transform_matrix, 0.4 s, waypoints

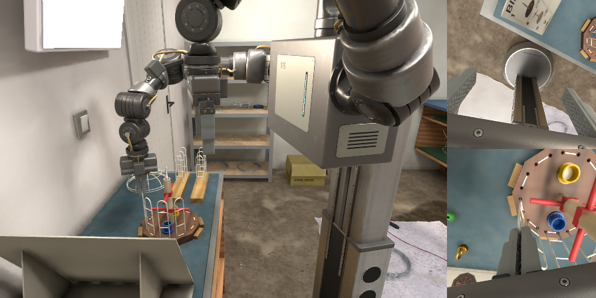R 554 -192 1004, 1 -1 -100, -99 -11 -1, 3. L 380 160 1285, 0 0 -100, 0 -100 0, 110. Base. Camera 441 682 1451, -17 -92 -34, -98 19 -1
right matrix: 0.106 -0.994 0.007 0.554 -0.994 -0.106 -0.007 -0.192 0.007 -0.006 -1.000 1.004; gripper: 0.003
left matrix: 1.000 0.001 0.000 0.380 0.001 -1.000 -0.001 0.160 0.000 0.001 -1.000 1.285; gripper: 0.110
base: 0.000 0.000 0.000

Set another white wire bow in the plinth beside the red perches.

right matrix: 0.127 -0.992 0.006 0.554 -0.992 -0.127 -0.007 -0.192 0.008 -0.005 -1.000 0.998; gripper: 0.000
